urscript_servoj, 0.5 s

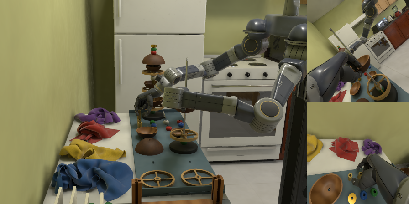R joints 45 59 -86 82 27 -57 86, 630 -180 90, 22 36 -91, 86 -51 0, 17, tips 15 24 124, 15 69 125, 7 43 75, -10 40 66, -22 40 59. L joints 37 60 -60 59 123 -98 -86, 486 105 207, -18 -57 -81, 24 77 -59, 1, tips 15 -39 124, 24 -55 125, 6 -55 125, -10 -43 56, -22 -42 51. Torso joints 622. Base. Camera 747 1347 601, -11 -95 -28, -99 11 1
servoj([0.7770, 1.0221, -1.5003, 1.4396, 0.4763, -0.9880, 1.4953]) # right
rq_move(210) # right
set_thumb([0.015, 0.024, 0.124]) # right
set_index([0.015, 0.069, 0.125]) # right
set_middle([0.007, 0.043, 0.075]) # right
set_ring([-0.010, 0.040, 0.066]) # right
set_little([-0.022, 0.040, 0.059]) # right
servoj([0.6439, 1.0431, -1.0445, 1.0247, 2.1410, -1.7056, -1.4985]) # left
rq_move(253) # left
set_thumb([0.015, -0.039, 0.124]) # left
set_index([0.024, -0.055, 0.125]) # left
set_middle([0.006, -0.055, 0.125]) # left
set_ring([-0.010, -0.043, 0.056]) # left
set_little([-0.022, -0.042, 0.051]) # left
set_torso([0.622])
set_base([0.000, 0.000, 0.0000])

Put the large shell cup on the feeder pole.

servoj([0.7774, 1.0208, -1.5011, 1.4390, 0.4751, -0.9868, 1.4957]) # right
set_thumb([0.015, 0.024, 0.125]) # right
set_index([0.015, 0.070, 0.125]) # right
set_middle([0.006, 0.043, 0.075]) # right
set_little([-0.021, 0.040, 0.060]) # right
servoj([0.5925, 0.9340, -1.0718, 0.8402, 2.0465, -1.7059, -1.7320]) # left
rq_move(255) # left
set_thumb([0.017, -0.057, 0.118]) # left
set_index([0.022, -0.046, 0.123]) # left
set_middle([0.005, -0.045, 0.119]) # left
set_little([-0.021, -0.042, 0.051]) # left
